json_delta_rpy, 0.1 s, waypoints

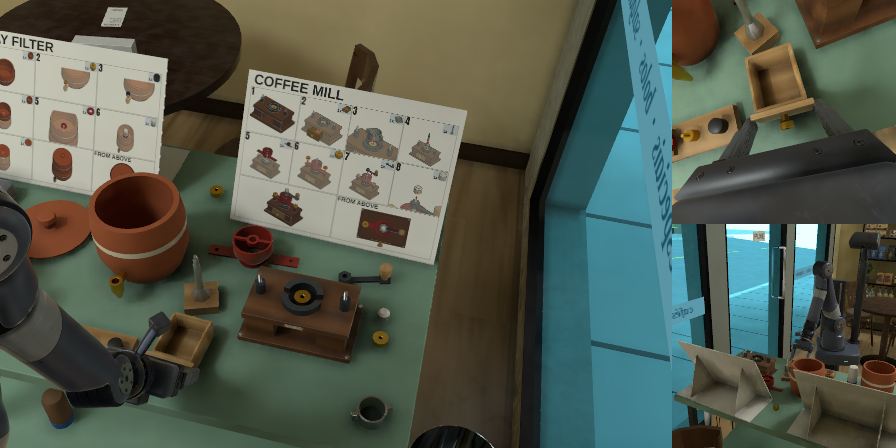R 321 -204 35, 57 -23 -78, -37 -93 0, 83. Base. Camera -310 -381 995, 70 -9 -71, -9 -100 4

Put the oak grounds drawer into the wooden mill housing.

{"arm": {"position": {"x": 0.7, "y": -0.3, "z": 4.5}, "rotation": {"roll": 0.5, "pitch": 0.0, "yaw": 0.1}, "grip": 0.66}, "base": {"forward": 0.1, "left": 0.4, "turn_left": 0.0}}
